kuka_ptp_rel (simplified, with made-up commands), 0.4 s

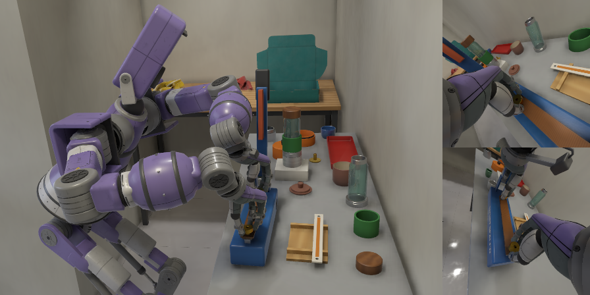R joints 128 65 -85 90 115 -70 -41, 546 -265 101, -1 0 -100, 44 90 0, 23, tips 15 27 124, 23 66 126, 6 64 125, -10 41 57. L joints 140 -9 -101 71 87 -113 142, 525 -67 101, -1 0 -100, -37 -93 0, 23, tips 15 -27 125, 25 -65 125, 6 -66 125, -10 -42 57. Torso joints 298. Base. Camera 828 -1176 682, -32 87 -37, 95 32 -6

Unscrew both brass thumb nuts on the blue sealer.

R: PTP_REL {A1 4.59, A2 5.20, A3 -4.77, A4 18.01, A5 -29.75, A6 7.42, A7 56.47}
R: GRIP(25.8)
R: SET_thumb({thumb_x 0.3, thumb_y -1.0, thumb_z 0.1})
R: SET_index({index_x 0.3, index_y 3.1, index_z -0.8})
R: SET_middle({middle_x 0.0, middle_y 1.1, middle_z -0.1})
L: PTP_REL {A1 1.77, A2 11.70, A3 0.99, A4 21.97, A5 -12.75, A6 15.33, A7 -24.90}
L: GRIP(28.1)
L: SET_thumb({thumb_x 0.0, thumb_y 1.3, thumb_z 0.0})
L: SET_index({index_x 0.0, index_y -2.5, index_z -0.1})
L: SET_middle({middle_x 0.0, middle_y -1.4, middle_z -0.2})
L: SET_ring({ring_x 0.0, ring_y 0.9, ring_z 2.3})
